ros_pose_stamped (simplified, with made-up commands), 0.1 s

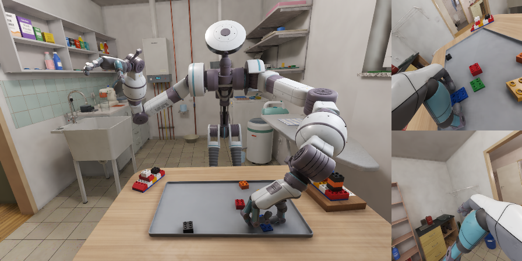R 567 -548 495, 82 20 -54, 45 -80 39, 119, tips 21 -14 152, 30 130 154, 6 130 155. L 882 88 4, 1 -3 -100, -24 97 -3, 25, tips 24 -27 133, 25 -89 135, 9 -54 93. Camera 1380 -53 482, -95 -12 -29, -11 99 -5
right_pose: {position: {x: 0.5675, y: -0.5477, z: 0.4948}, orientation: {x: 0.821, y: 0.308, z: 0.477, w: 0.059}}
right_gripper: {position: 0.1190}
right_thumb: {thumb_x: 0.0213, thumb_y: -0.0136, thumb_z: 0.1519}
right_index: {index_x: 0.0299, index_y: 0.1296, index_z: 0.1536}
right_middle: {middle_x: 0.0057, middle_y: 0.1303, middle_z: 0.1545}
left_pose: {position: {x: 0.8822, y: 0.0885, z: 0.0035}, orientation: {x: -0.122, y: 0.992, z: -0.016, w: 0.005}}
left_gripper: {position: 0.0246}
left_thumb: {thumb_x: 0.0240, thumb_y: -0.0266, thumb_z: 0.1328}
left_index: {index_x: 0.0249, index_y: -0.0893, index_z: 0.1346}
left_middle: {middle_x: 0.0086, middle_y: -0.0540, middle_z: 0.0928}

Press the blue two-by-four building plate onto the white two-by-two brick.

right_pose: {position: {x: 0.5674, y: -0.5476, z: 0.4949}, orientation: {x: 0.821, y: 0.308, z: 0.477, w: 0.059}}
right_thumb: {thumb_x: 0.0212, thumb_y: -0.0135, thumb_z: 0.1519}
left_pose: {position: {x: 0.8823, y: 0.0884, z: 0.0025}, orientation: {x: -0.122, y: 0.992, z: -0.016, w: 0.006}}
left_thumb: {thumb_x: 0.0239, thumb_y: -0.0264, thumb_z: 0.1328}
left_index: {index_x: 0.0246, index_y: -0.0894, index_z: 0.1346}
left_middle: {middle_x: 0.0082, middle_y: -0.0540, middle_z: 0.0921}
